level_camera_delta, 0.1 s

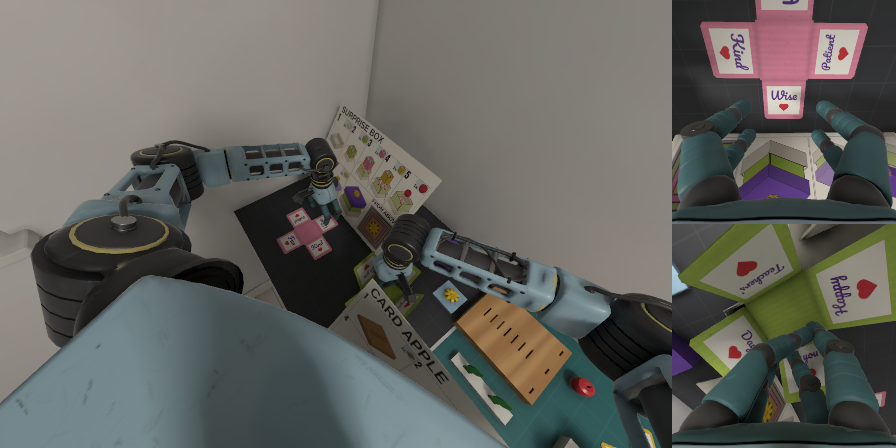R 130 578 198, 0 100 0, -96 0 -27, 0, tips 19 22 123, 19 32 139, -19 10 140, -19 -11 140. L -39 590 431, 0 100 0, -55 0 84, 66, tips 19 41 131, 19 -41 131, -19 -41 131, -19 41 131. Base. Camera 665, 0 84 54, 100 0 0

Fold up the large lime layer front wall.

R497512497500461500500t500506496i500491499m500500500r500500500 L500500500500500500501t500501500i500499500m500500500r500501500 B500500500
